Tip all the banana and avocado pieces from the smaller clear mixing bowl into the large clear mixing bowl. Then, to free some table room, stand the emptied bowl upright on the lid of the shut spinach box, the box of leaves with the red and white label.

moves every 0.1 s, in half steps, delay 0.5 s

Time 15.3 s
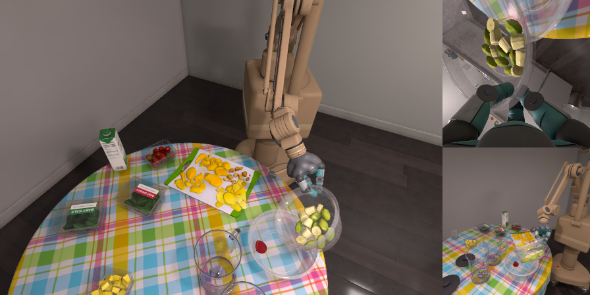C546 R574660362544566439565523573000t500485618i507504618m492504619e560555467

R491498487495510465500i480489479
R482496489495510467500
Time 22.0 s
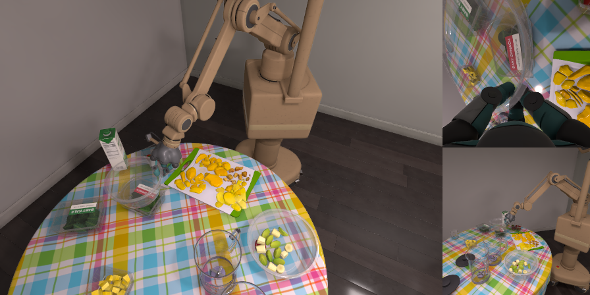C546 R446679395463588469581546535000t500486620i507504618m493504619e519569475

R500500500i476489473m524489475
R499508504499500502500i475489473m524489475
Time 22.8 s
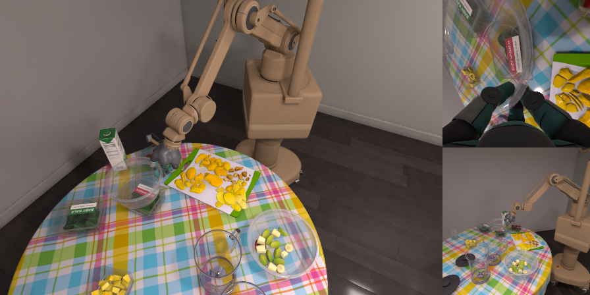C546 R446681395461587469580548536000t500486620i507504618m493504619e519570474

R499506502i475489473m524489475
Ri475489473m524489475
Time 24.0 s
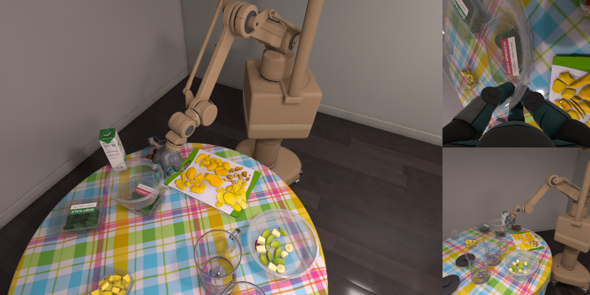C546 R446685396459586468579550535000t500486620i507504618m493504619e517573473

Rt500493500i505503503m495503503
Rt500489499i509505501m492504500
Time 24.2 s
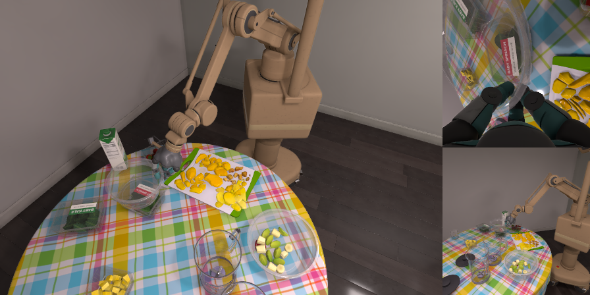C546 R446685396460586468579550535001t500485621i507504619m491505619e517573473

Rt500486498i513507500m489506499
Rt500489499i512507499m488507498
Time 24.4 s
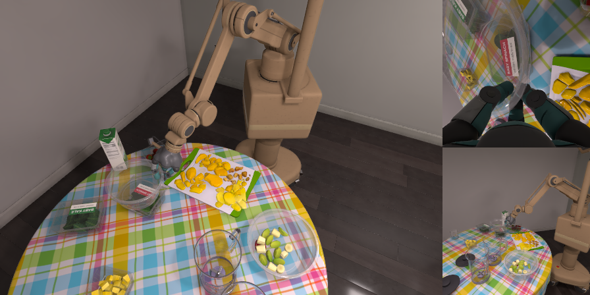C546 R445686396460586468579550535004t500484621i509505619m491505620e517574473

Rt500490500i516509500m486508499
Rt500491501i514508500m486508500
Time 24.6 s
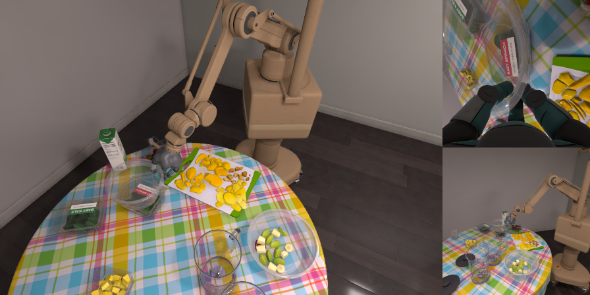C546 R445686396460586468579550535005t500483620i509505620m490506620e517574473

Rt500493501i511506500m489507501
Rt500496500
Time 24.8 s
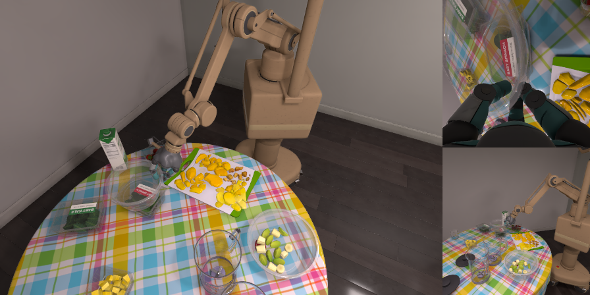C546 R445686396460586468579550535012t500478620i512507621m488507621e517574473

Rt500499500
R501498502t500501500m498501500
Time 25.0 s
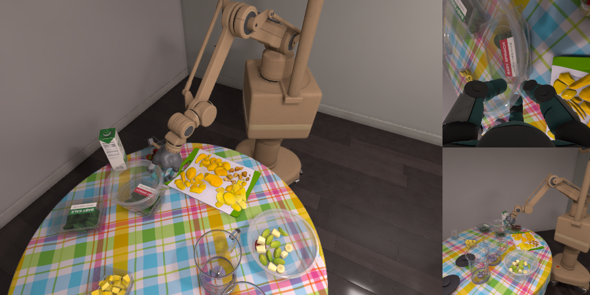C546 R445686396460586468579550535025t500471619i517510620m483510619e517574473

R507488506
R512476510
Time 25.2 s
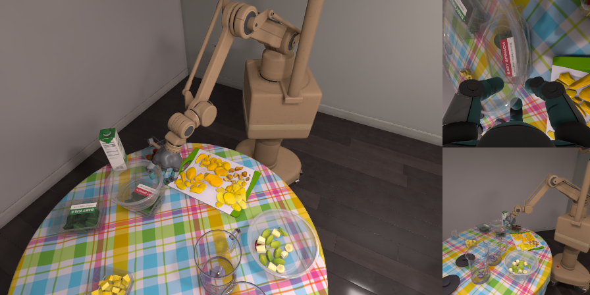C546 R445686396460586468579550535040t500466619i525515620m476514619e517574473

R519458514
R526444520
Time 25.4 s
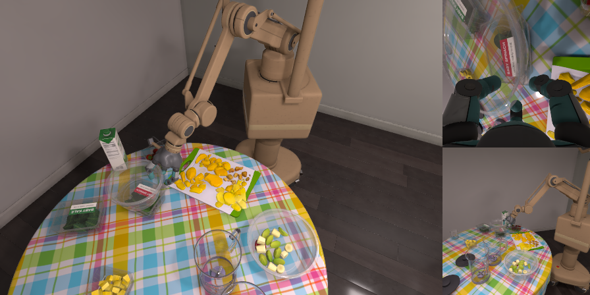C546 R445686396460586468579550535051t500462620i530517620m470517620e517574473

R530434525
R534430526
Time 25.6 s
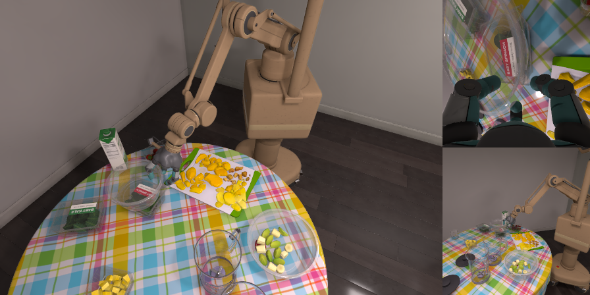C546 R445686396460586468579550535053t500462620i531518620m469518620e517574473

R531434523
R526446520
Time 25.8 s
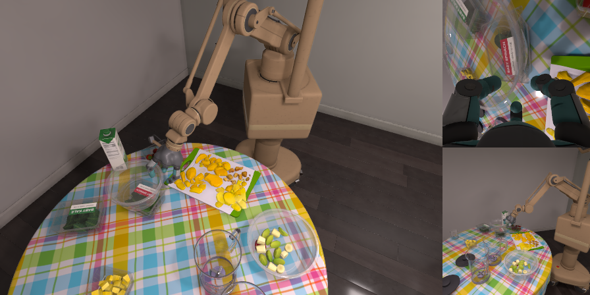C546 R447683397460586468579550535053t500463620i532518620m468518620e518571474

R513470512
R503490503
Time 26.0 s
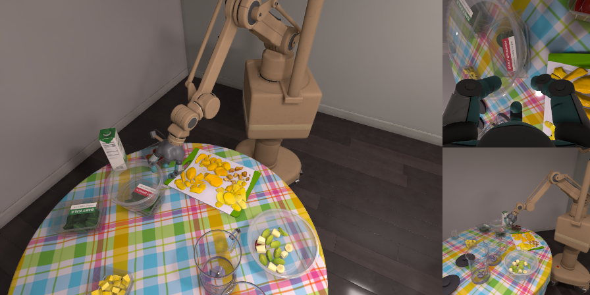C546 R449677399460586468579550535053t500463620i532518620m468518620e521565476

hold
R500500500
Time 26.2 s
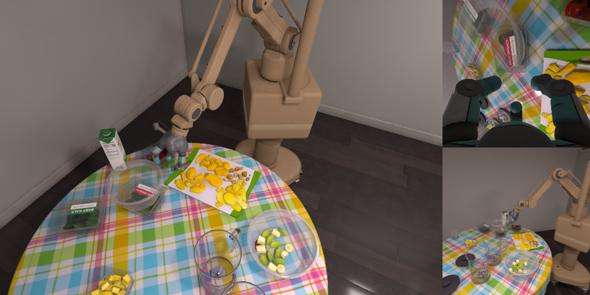C546 R453669402460586468579550535053t500463620i532518620m468518620e524558480

hold
hold
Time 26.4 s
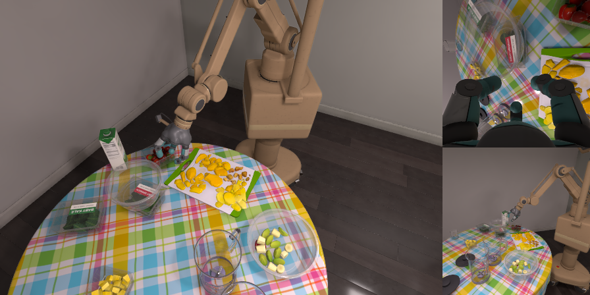C546 R456663404460586468579550535053t500463620i532518620m468518620e528553483

hold
hold
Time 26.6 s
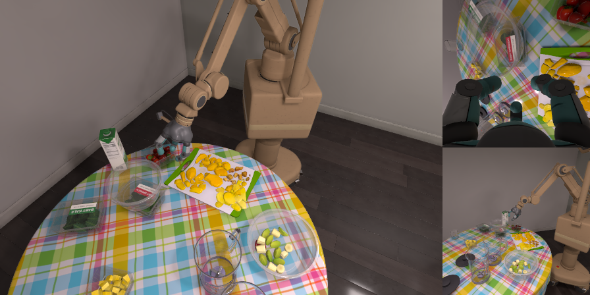C546 R456662405460586468579550535053t500463620i532518620m468518620e528552484

hold
hold
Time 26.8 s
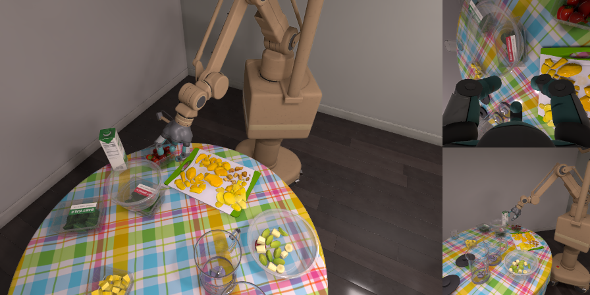C546 R456662405460586468579550535053t500463620i532518620m468518620e528552484

hold
hold
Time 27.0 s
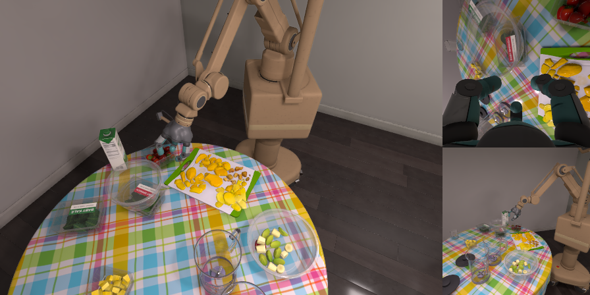C546 R456662405460586468579550535053t500463620i532518620m468518620e528552484

hold
hold
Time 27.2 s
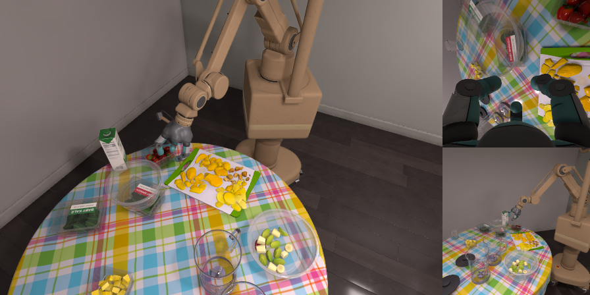C546 R456662405460586468579550535053t500463620i532518620m468518620e528552484

hold
hold
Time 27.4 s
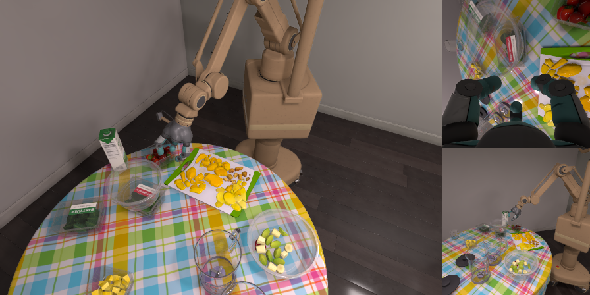C546 R456662405460586468579550535053t500463620i532518620m468518620e528552484

done
